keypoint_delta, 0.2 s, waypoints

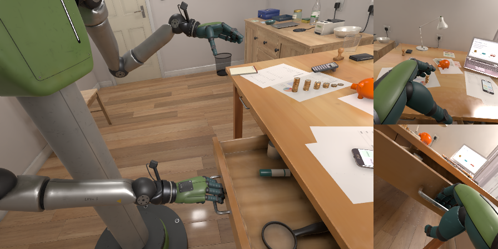R -2 552 387, 46 88 13, 87 -48 11, 47, tips 15 16 125, 21 78 125, 4 77 125, -12 79 122, -27 81 109. L 129 195 784, 45 63 -63, -89 26 -37, 96, tips 15 12 123, 21 -106 124, 4 -106 125, -13 -107 122, -28 -104 102. Camera 570, -8 56 82, 99 14 0

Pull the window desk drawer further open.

R483501498496502500504498501t500499500i500500500m500502500r500500500l500501500 L500500500
